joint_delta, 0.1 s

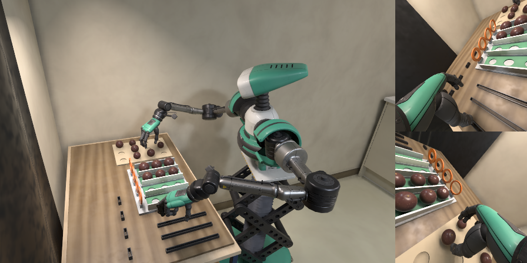R joints 52 49 -35 99 70 -69 -10, 572 -197 949, 7 6 -100, 75 66 9, 60, tips 15 10 124, 24 84 126, 7 84 125, -10 40 66, -22 39 60. L joints 86 98 -79 118 91 -46 0, 465 379 978, 9 -3 -100, -94 34 -10, 71, tips 14 -4 125, 24 -90 126, 7 -89 125, -10 -40 66, -21 -39 59. Torso joints 242. Base. Camera 501 1096 1681, -13 -88 -45, -99 12 4

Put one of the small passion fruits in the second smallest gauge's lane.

R497498498498496503502501t500500500i500500500m500500500r500500499l500500500 L500500500500500500500501t500500500i500500500m500500500r500500499l501500499 B500500500
